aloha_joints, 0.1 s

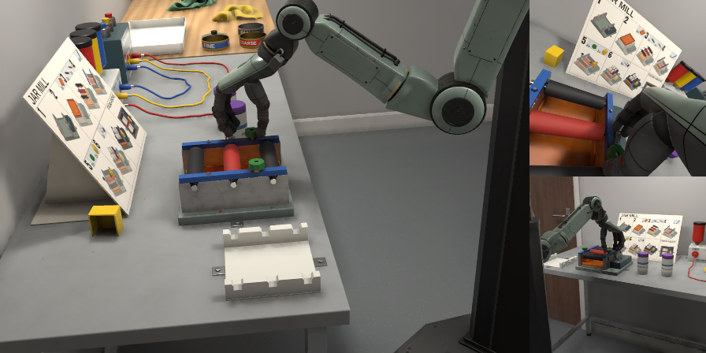R joints 59 10 114 -4 -88 6, 361 -456 120, 0 1 -100, 41 -91 -1, 48, tips 15 18 149, 27 85 150, 5 86 150, -17 87 145. Torso joints 667. Base. Camera 1210 492 646, -62 -65 -45, -70 71 -5
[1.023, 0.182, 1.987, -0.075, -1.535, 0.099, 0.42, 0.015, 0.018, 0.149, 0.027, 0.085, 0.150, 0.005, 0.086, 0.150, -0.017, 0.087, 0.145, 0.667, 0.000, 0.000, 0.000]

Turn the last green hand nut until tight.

[0.955, 0.170, 2.009, -0.114, -1.543, 0.159, 0.33, 0.022, 0.029, 0.148, 0.027, 0.085, 0.150, 0.005, 0.085, 0.150, -0.017, 0.086, 0.146, 0.667, 0.000, 0.000, 0.000]
